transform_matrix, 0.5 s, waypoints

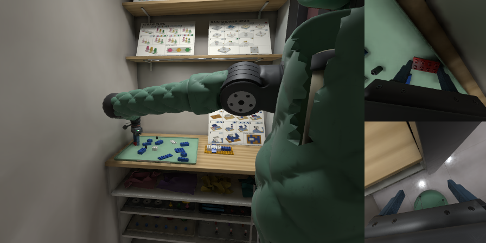R 423 -61 24, 34 0 -94, 0 -100 0, 110. L 597 977 20, -1 0 -100, 65 76 0, 63. Base. Camera -505 241 472, 92 31 -22, 32 -95 0
right matrix: 0.940 -0.001 0.342 0.423 0.000 -1.000 -0.002 -0.061 0.342 0.002 -0.940 0.024; gripper: 0.110
left matrix: -0.760 0.650 -0.005 0.597 0.650 0.760 0.002 0.977 0.005 -0.002 -1.000 0.020; gripper: 0.063
base: 0.000 0.000 0.000

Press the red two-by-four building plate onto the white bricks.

right matrix: 0.940 -0.001 0.342 0.423 -0.001 -1.000 -0.002 -0.061 0.342 0.001 -0.940 0.024
left matrix: -0.721 0.693 -0.003 0.603 0.693 0.721 -0.002 0.933 0.000 -0.003 -1.000 0.058; gripper: 0.052
